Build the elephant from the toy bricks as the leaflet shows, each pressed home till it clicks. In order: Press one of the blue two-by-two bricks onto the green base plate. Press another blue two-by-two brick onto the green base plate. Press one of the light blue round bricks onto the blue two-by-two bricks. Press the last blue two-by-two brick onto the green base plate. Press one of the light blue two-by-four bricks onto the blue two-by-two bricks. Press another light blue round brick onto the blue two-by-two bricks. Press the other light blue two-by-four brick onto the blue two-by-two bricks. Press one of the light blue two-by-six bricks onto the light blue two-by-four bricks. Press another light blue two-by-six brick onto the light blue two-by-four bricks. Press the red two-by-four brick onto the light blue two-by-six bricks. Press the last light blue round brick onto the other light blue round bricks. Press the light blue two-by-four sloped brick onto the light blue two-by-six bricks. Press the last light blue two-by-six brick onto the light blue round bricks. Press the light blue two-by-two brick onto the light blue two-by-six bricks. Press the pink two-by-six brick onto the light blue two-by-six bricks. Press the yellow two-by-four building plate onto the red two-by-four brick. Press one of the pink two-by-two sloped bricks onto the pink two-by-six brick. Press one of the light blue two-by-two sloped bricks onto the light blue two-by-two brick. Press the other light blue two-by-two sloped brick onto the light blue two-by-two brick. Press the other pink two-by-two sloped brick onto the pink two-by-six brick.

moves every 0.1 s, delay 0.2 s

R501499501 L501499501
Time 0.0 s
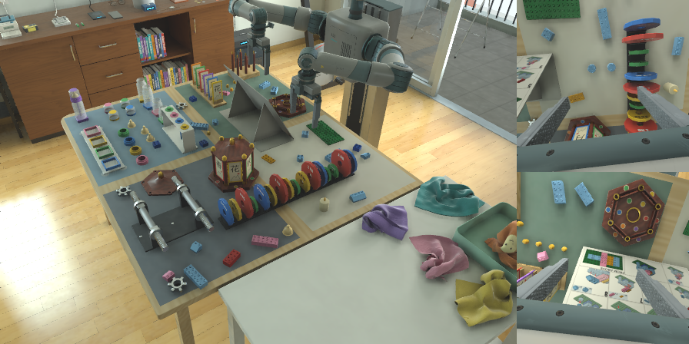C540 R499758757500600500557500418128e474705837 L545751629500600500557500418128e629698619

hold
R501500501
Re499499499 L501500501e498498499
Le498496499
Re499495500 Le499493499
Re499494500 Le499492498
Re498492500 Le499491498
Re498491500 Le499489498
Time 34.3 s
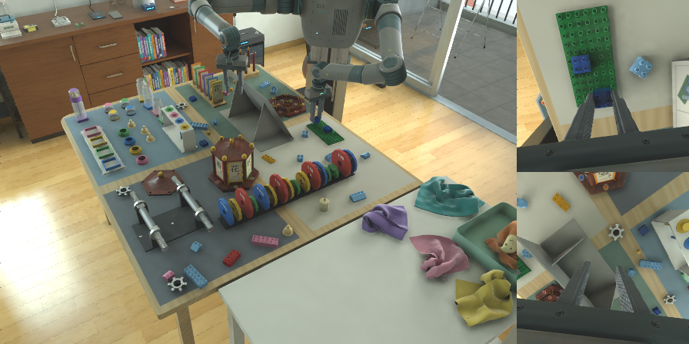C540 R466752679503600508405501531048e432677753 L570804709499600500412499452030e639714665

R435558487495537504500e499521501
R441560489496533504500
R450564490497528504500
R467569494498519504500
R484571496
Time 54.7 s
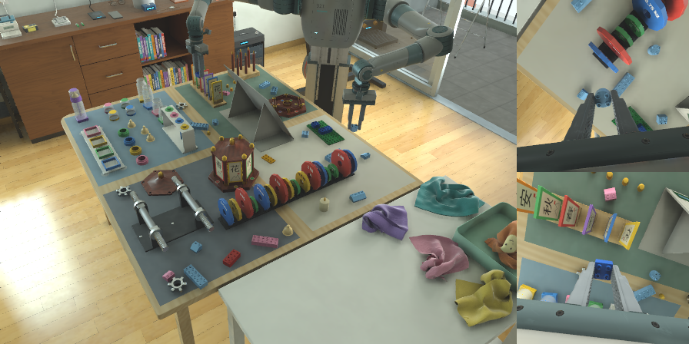C540 R426764762499600499568500426031e438686846 L601768637500600500401500510030e679682665

R552443465500494499500
R560459461500493499500
R567476457500493499500
R573489454500492499500
R576496454500492499500
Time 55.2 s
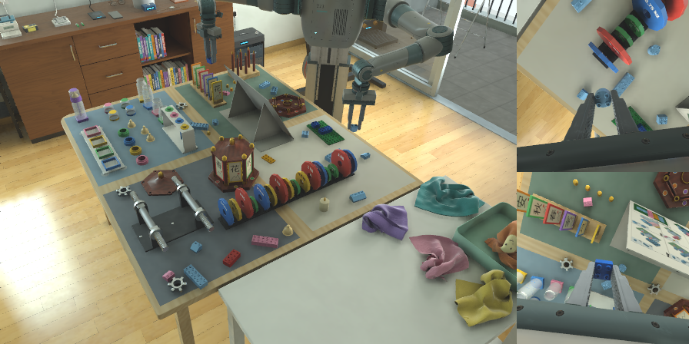C540 R443742750499600500572500431031e432684834 L601768637500600500401500510030e679682665

R577498455500492499500
R578499457500492499500
R579500458500492499500
R580502459500492499500
R578510461500493499500
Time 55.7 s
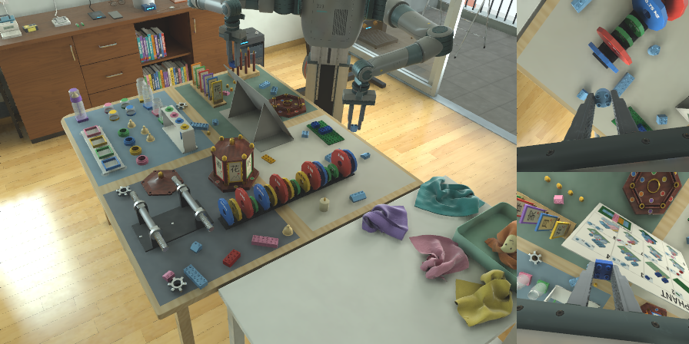C540 R472740731499600500579500439031e424683800 L601768637501600500401500510030e679682665

R576520464499493499500
R574530467499493499500e530500404
R573537469499493499500e538504409
R572540470499493500500e544510412
R572542472499493500500e550522417
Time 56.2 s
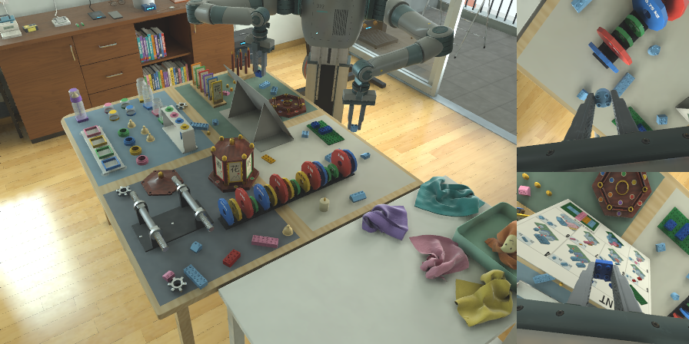C540 R503746715500600500585500448031e430686756 L601768637500600500401500510030e679682665

R572542472499493499500
R573542473499493499500
R573542474500493499500
R573542475499493499500
R573542476499493500500
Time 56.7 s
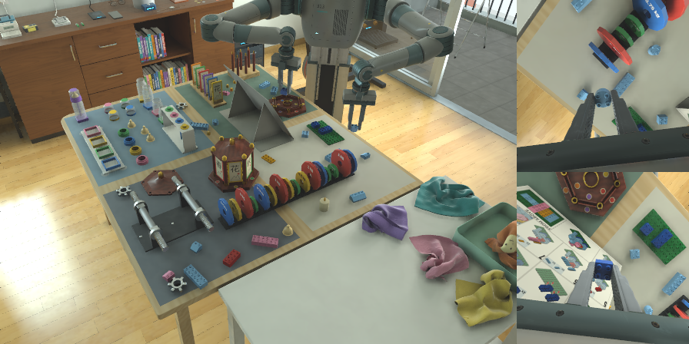C540 R533762702500600500590500457031e450693722 L601768637500600500401500510030e679682665

R574542477499493500500e570530456
R574542478499493499500e571530463
R574541479499493499500
R571540480499494499500
R566537482499494499500
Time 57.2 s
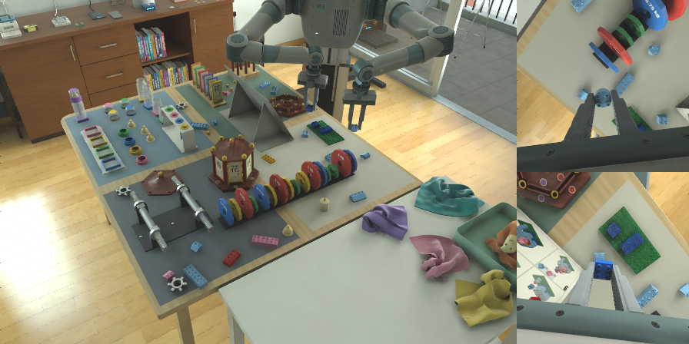C540 R563779693500600501594501466031e479706701 L601768637500600500401500510030e679682665

R552530486499495499500
R536521490
R519512494
R508505498499499500500
hold
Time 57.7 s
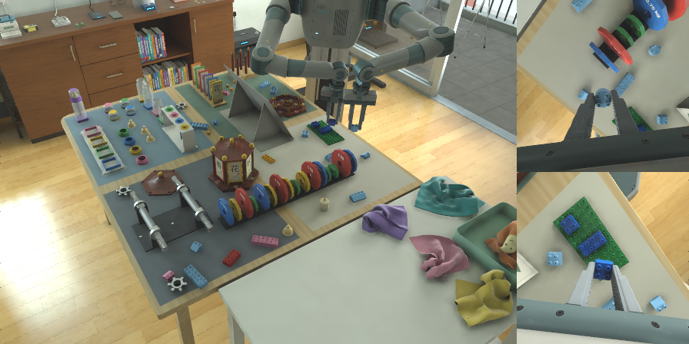C540 R589794686500600501596500473031e505716694 L601768637500600500401500510030e679682665

hold
hold
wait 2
R498499501
R497500501
hold
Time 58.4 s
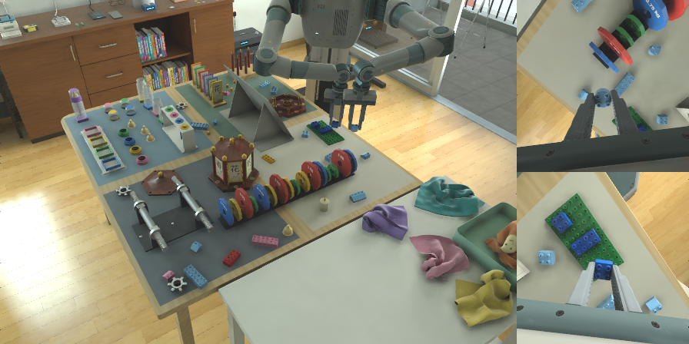C540 R590795685500600500597500474031e506716693 L601768637500600500401500510030e679682665

hold
R498499502
hold
hold
hold
B499502496
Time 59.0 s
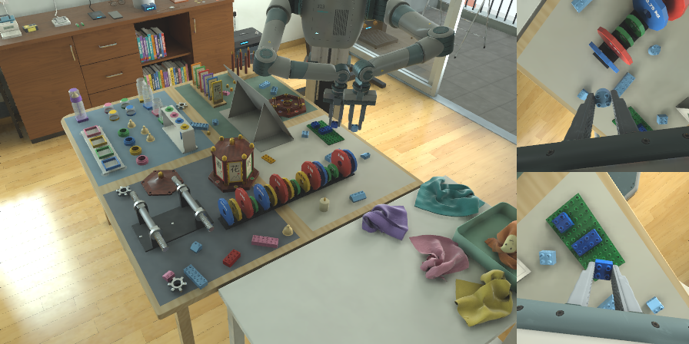C540 R590795685500600500597500474031e506717694 L601768637500600500401500510030e679682665

B497507488
R500499501 B494513476
B491520464
B488526453
B486531444
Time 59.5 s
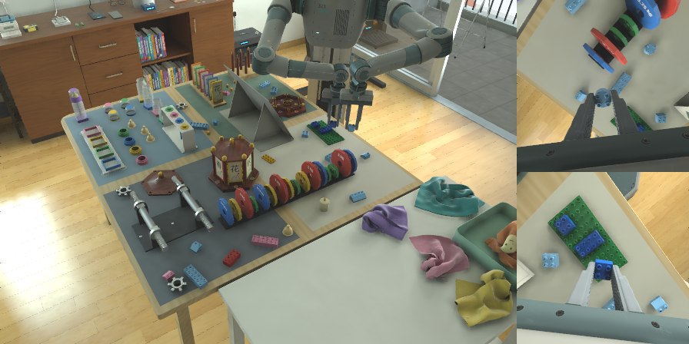C540 R588795686500600500595500469031e505716697 L597768638500600501401500515030e677682663

B484535436
B483539430
B482542424
B482544421
B482545419
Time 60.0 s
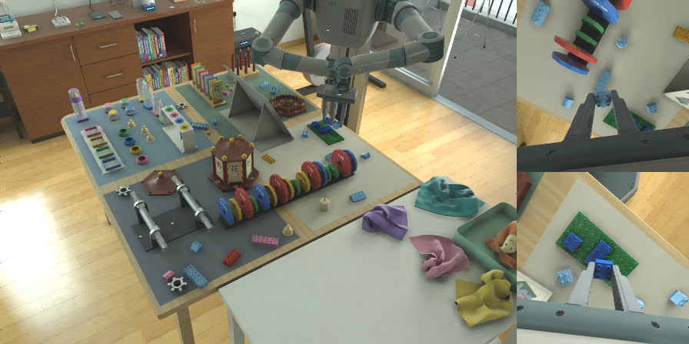C540 R583795694500600500586500449031e504716721 L581768644500600500407500537030e665682651

B482545420
B482544422
B483541426
B484538431
B485534438
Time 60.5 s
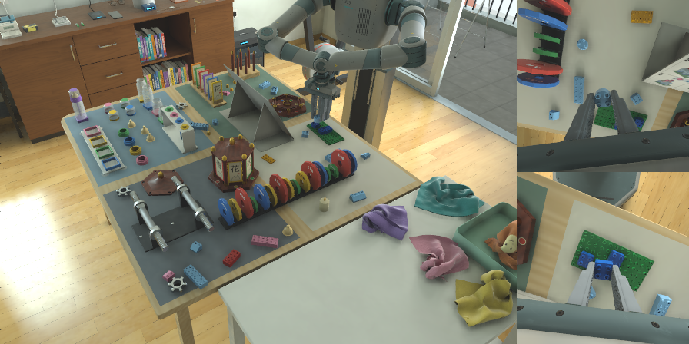C540 R578795704500600500567500426031e511717753 L562768657501600500422500562030e645682639

B487529447
B490523457
B492517467
B495511479
L500499502 B497505491
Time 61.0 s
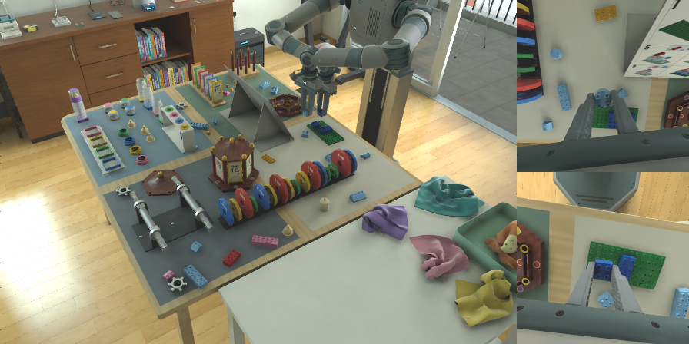C540 R577795711500600500551500414031e521717774 L552768668500600500436500576030e628682635

hold
hold
hold
hold
hold
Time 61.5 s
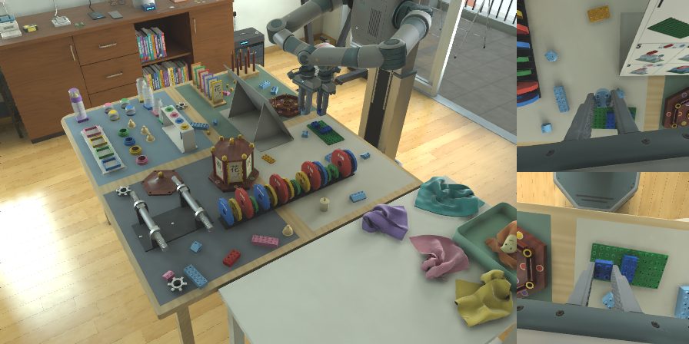C540 R577795712500600500549500413031e524716778 L550768670501600500438500578030e625682634

R503507502
R504516503500501500500
R505523503
R504524503
R503518502499501500500
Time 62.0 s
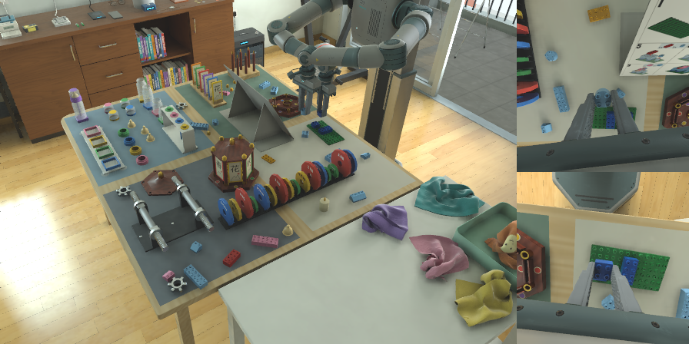C540 R577798713500600500549500413031e524718778 L550768670500600500438500578030e625682634

hold
hold
R500500501
hold
hold
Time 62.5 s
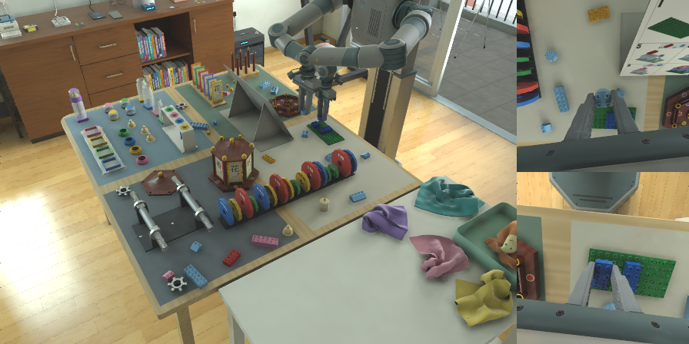C540 R578804713500600500548500412031e526722778 L550768670500600500438500578030e625682634

R499505501
R499511501501500500500
R498514501
R498513500
R498510500
R500508501
R500507501
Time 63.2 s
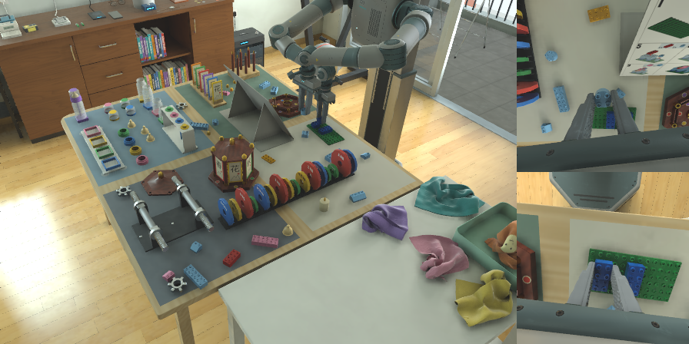C540 R577808713500600501548501412031e527724778 L550768670501600500438500578030e625682634

R500508501
R500509501
R500510501
R500506501
R500500501
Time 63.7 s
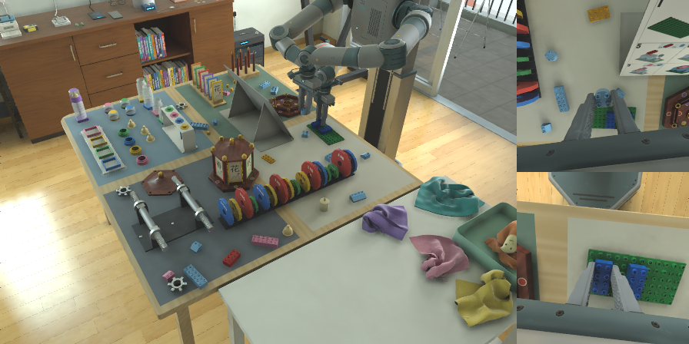C540 R577811713500600501548501412031e528726779 L551768671500600500438500578030e625682634

R500499501
hold
hold
hold
R501498502500500500510
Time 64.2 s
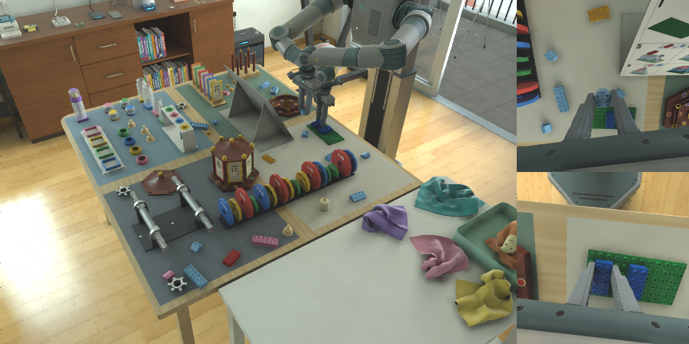C540 R577811712500600500548500412031e527726779 L550768670501600500438500578030e625682634

R500498501
R500498501
R500497501 L501500502
R500490501 L507502504500501500500
R499480503 L515507506
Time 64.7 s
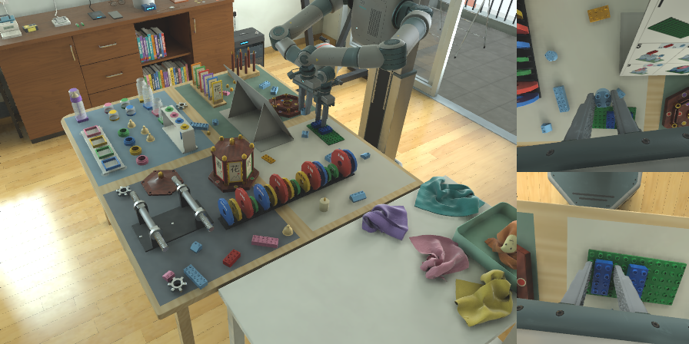C540 R577811712500600500548500412041e527726779 L550768670500600500438500578030e625682634

R492469513500504500500 L529516510500503500500
R484463527500509500500 L542526514500504500500
R471466545500516500500 L552536518500506500500
R461474561500521500539 L557543520500506500500e528524488
R455482570500524500500 L558548520500507500500e527527490
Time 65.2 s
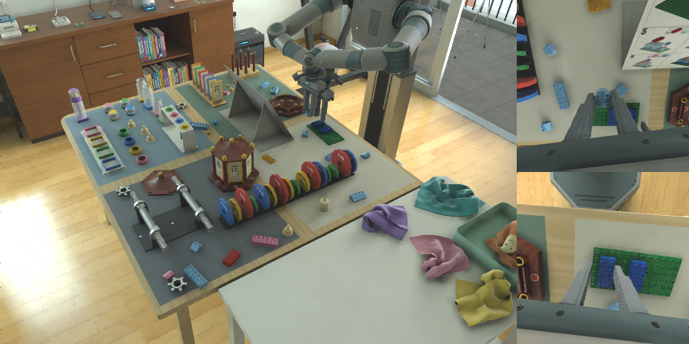C540 R574801717500600500543500410041e521719785 L560774673500600500440500580030e632686631

R453487574500526500500 L556550519500506500500e525528492
R452491574501526500500 L552550518500506500500e521530495
R452493574501526500500 L546548516500505500500e518530497
R452495574501526500500 L533539511e512525499
R452496574500526500500 L520529507500502500500
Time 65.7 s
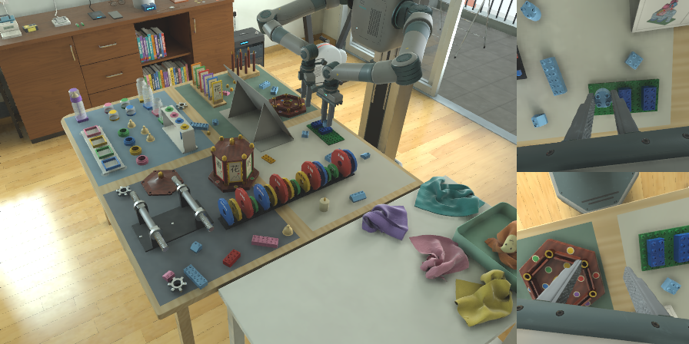C540 R555795745500600500510500400080e510715820 L582794681500600500448500585030e642697628

R452499574500526500500 L509516503
R452501574501526500500 L504507502
R452503575501526500500
R452504574501526500500 L501500501
R453507574500526501500
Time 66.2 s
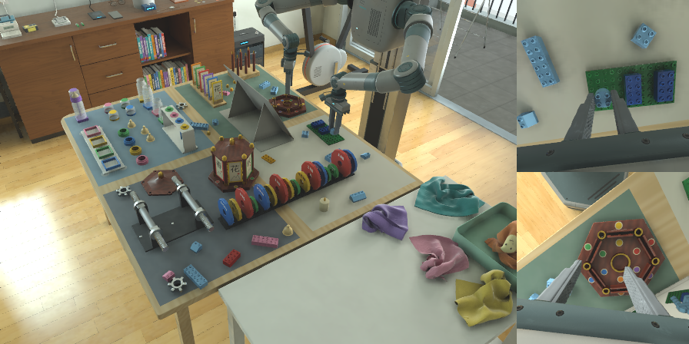C540 R537794772500600500477500403080e511711851 L589803683500600500450500587030e644702628

R453509573500526501500e528481568
R454512570500525501500
R458513565501523500500
R468514551501518500500
R478512535501513500500
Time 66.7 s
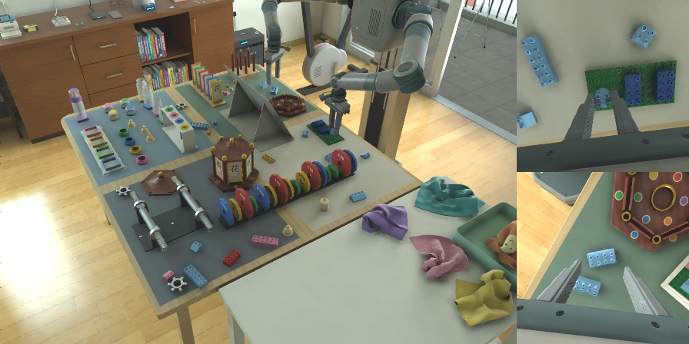C540 R518797802500600500443500418080e521704883 L589803683500600500450500587030e644702628

R489508518500507501500
hold
hold
hold
R501499500
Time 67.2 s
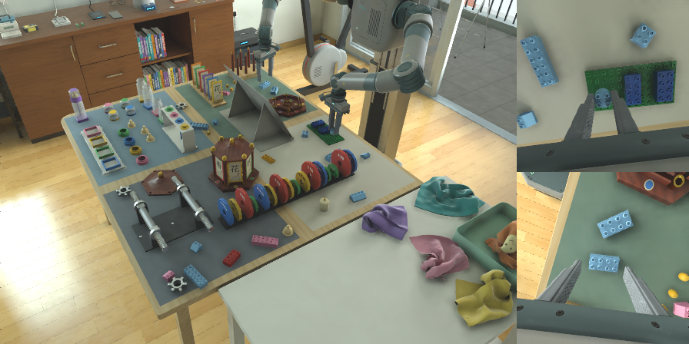C540 R508802816500600500429500429080e527702892 L589804683500600500450500587030e644702628

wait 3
R502499499
hold
hold
R501499499
hold
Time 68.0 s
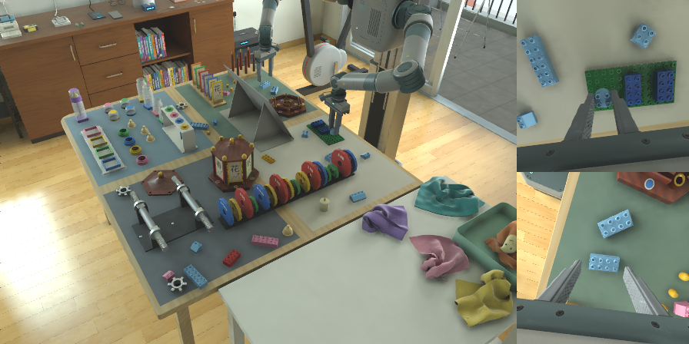C540 R508802816500600500429500429080e527702892 L589804683500600500450500587030e644702628

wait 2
R500511499500498500500 L502506499
R500523499500496500500 L502513498501501500500
R500530499 L502516498
R500527499 L501514499
R501517499 L501510500
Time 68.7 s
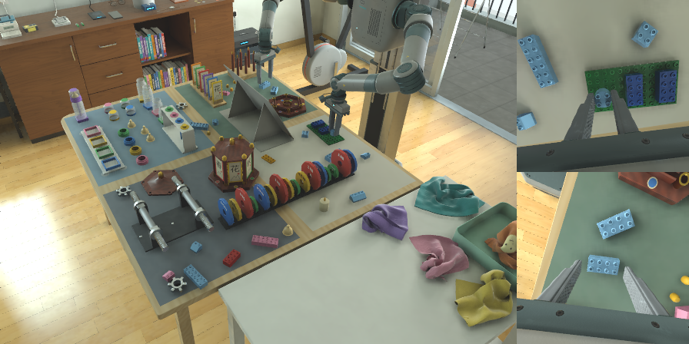C540 R508806815500600500431500428080e527703891 L589806683500600500450500587030e644703628

R501508500500500500460 L501508500
R501501501500500500460 L501508500
R501499500500500500460 L501509500
R501499500500500501490 L501510500
R501499500500500501490 L501511500
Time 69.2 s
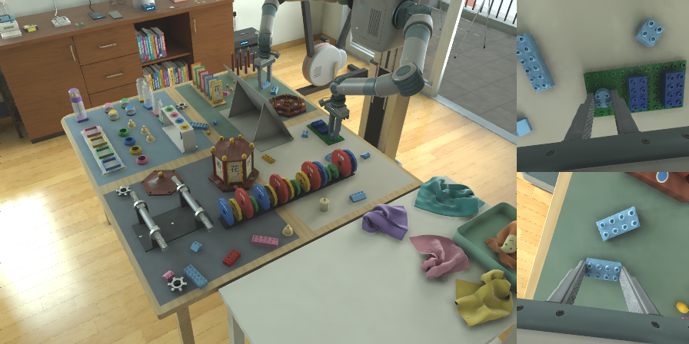C540 R508812815500600500432500427063e526707889 L589810683500600501451499587030e644706628

R500498499500500500490 L501505500
R500497499 L501501500
R500492499 L501500500
R501485500
R501474500
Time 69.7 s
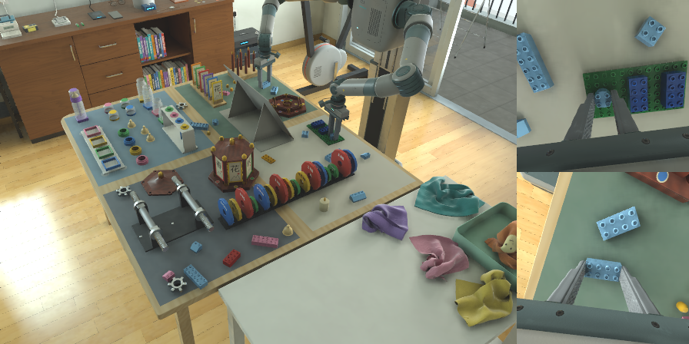C540 R508812815500600500432500427063e526707889 L589811683500600500451500587030e644707629

R502467501
R502468500
R501474500
R501485500
R501492500
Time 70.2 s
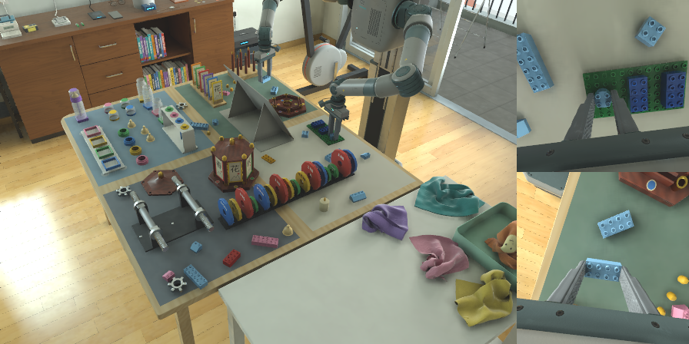C540 R508802815500600500432500427063e527703892 L589811683500600500451500587030e644707629

hold
hold
hold
R505496493500501501500 L501499500500500500510
R511493484500502501500e492500489
R521489468500503501500
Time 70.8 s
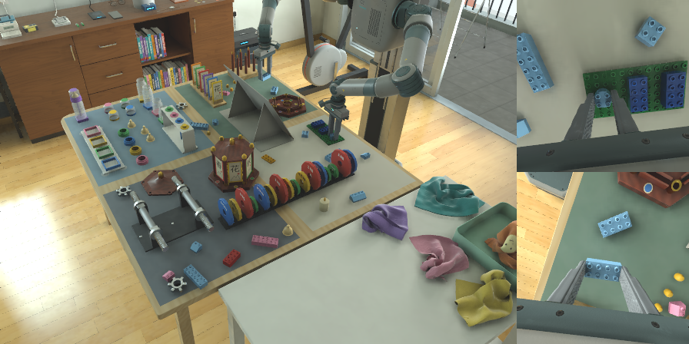C540 R508799815500600500432500427063e527701893 L589811683500600500451500587030e644707629

R530487454500504500500 L501497499
R538486441500505500500 L501490499
R542486434500506500500 L500481498499499501500
R545488431500506500500e472518433 L497469493499493501500
R546490430500506500500e474519427 L492461486498485502500
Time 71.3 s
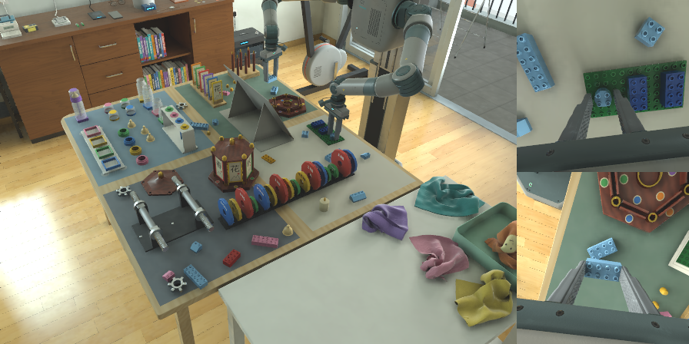C540 R519795797499600500427500431063e520705879 L589809682500600500450500587040e644705628

R546492430500506500500e477518421 L485460475497473504500
R546494429500506499500 L479465466496463505500
R546496429499506500500 L475471458494456505500
R546498429499506500500 L474475456493453504500e496490500
R546500429499506500500 L473477456492453504500e490491502
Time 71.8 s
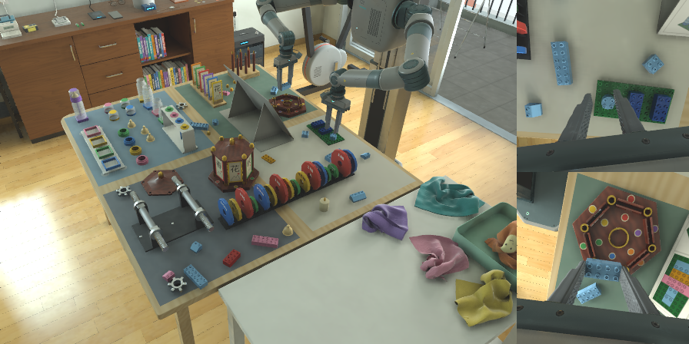C540 R536792771500600501422500437063e512711854 L584795674496600496426500567040e647699626

R546502430500506500500 L474479456492453503500e486490503
R546504430500506500500 L475480456491453502500
R546505430499506500500 L476482456491452501500
R545507430499506500500 L476483457491452500500
R545509431499506500500 L477485457491453499500
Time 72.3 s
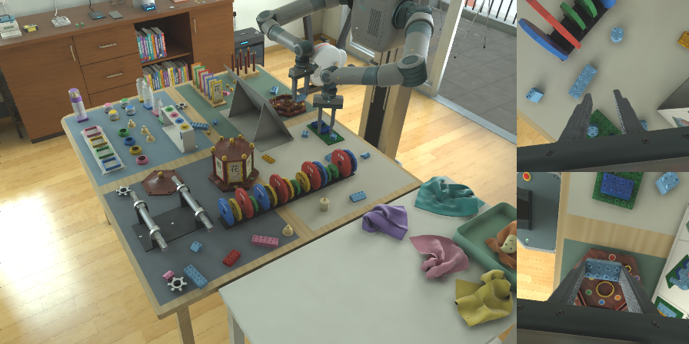C540 R556793738500600501416500445063e514722811 L572786653501598482400501500040e643694627

R542513435499506500500 L478487458491453497500
R538517442499505500500 L478488459492453496500e459499518
R527519459499504500500 L478490460492453495500
R517518476 L478493462493454494500
R507513490 L481505467494458494500
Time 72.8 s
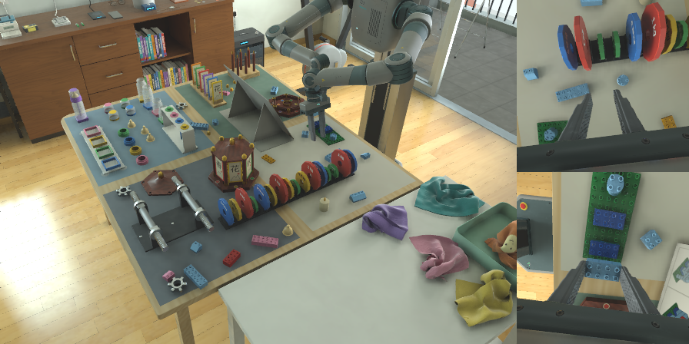C540 R571798714500600501413501451063e524727787 L563782637517596477418501443040e633694631

L484519474495465495500
L490539484496477497500
L496551491
L500550497
L501538500
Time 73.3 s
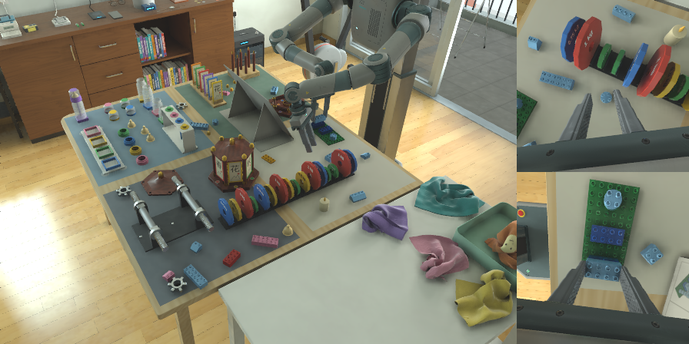C540 R574802710500600500412500453063e528731781 L556788625535593485457501410040e616699642

L501521501
L500509502
hold
hold
hold
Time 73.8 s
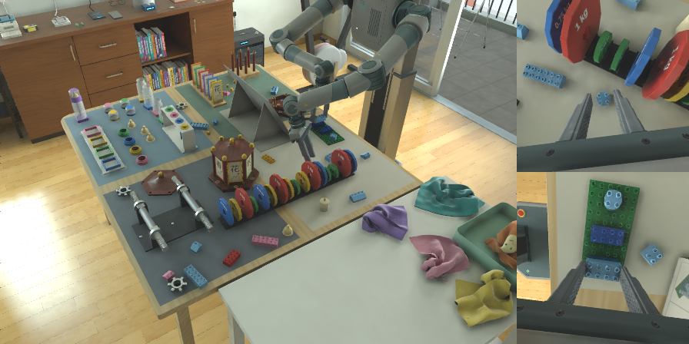C540 R574802710500600500412500452063e528731781 L556801625535592484458500409040e613709646

hold
hold
R500499502 L501498502e496498503
R500499503 L500498503
L500498503
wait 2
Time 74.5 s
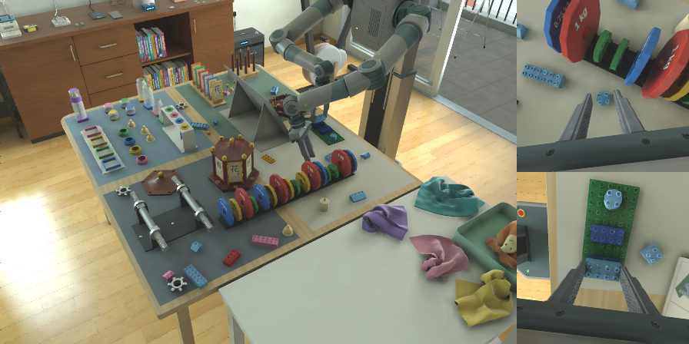C540 R574802710500600500412500453063e528731781 L556801625534593484458500409040e612708646

hold
R500502501 L501512502501499500508
R500504501 L501524502
R500506502 L501531503
R500507501 L501527502500499501500
R500508501 L501517502
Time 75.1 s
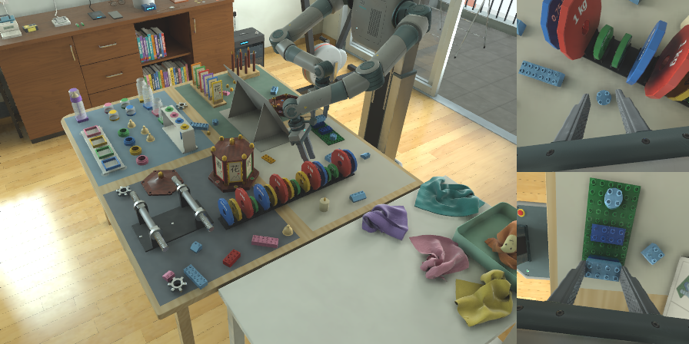C540 R574803710500600500412500453063e528731782 L556806625535593485459501409048e611710647

R500508501 L501507501499500501460
R501509501 L501501501499500500460
R501512501 L500499501500501500466
R501513501
R501511501500500500500
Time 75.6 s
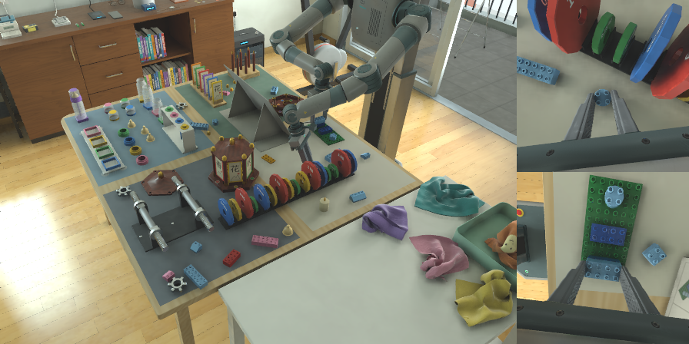C540 R574805710500600500412500453063e529732782 L556811626534593485459500409030e610715650

R501505501 L500498501
R501501502 L500496501
L501491500
R501500502 L501485500
L501474501
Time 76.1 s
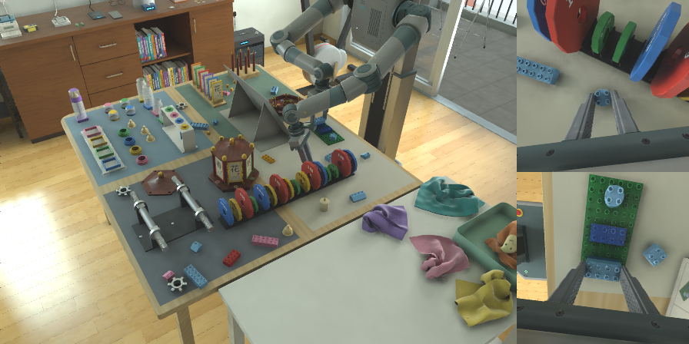C540 R574806710500600500412500453063e529733782 L556811626534593485459501409030e610715650

L501466502
L501467502e501480493
L501474501
L502484501
hold
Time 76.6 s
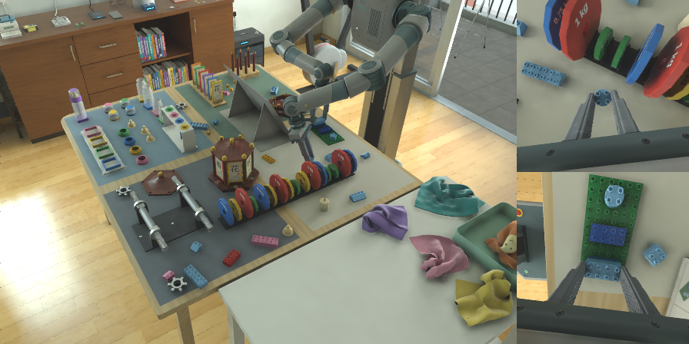C540 R574806710500600500412500453063e529733782 L556801625534593485458500409030e613709646

hold
hold
hold
R500499501500500500510
hold
hold
